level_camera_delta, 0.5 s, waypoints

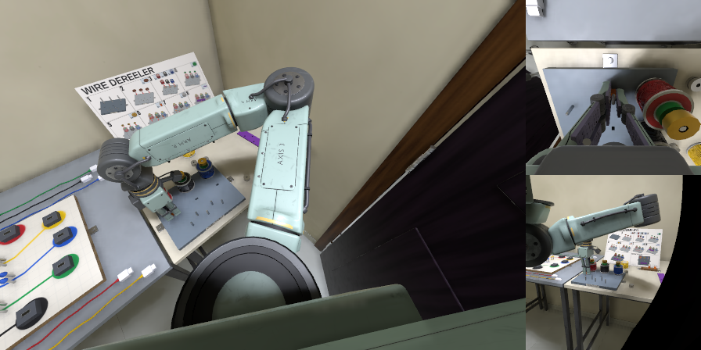R -289 523 240, 0 100 0, -68 0 73, 7. Base. Head -10 54. Camera 1338, 0 81 59, 100 0 0

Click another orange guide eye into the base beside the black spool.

R500495500500500500511 B500500500
